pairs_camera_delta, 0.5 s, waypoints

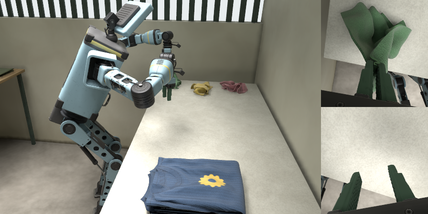R 35 -57 1524, 0 91 41, 44 37 -82, 44. L 59 -331 2114, 3 94 33, -10 33 -94, 7. Base. Camera 1540, 0 -91 -41

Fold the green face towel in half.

R: position x=+0 y=+0 z=+0 | L: position x=-1 y=-80 z=-90 rotation rx=-0.4 ry=-2.3 rz=-6.1 grip=-1 | base forward=+0 left=+0 turn_left=+0.0
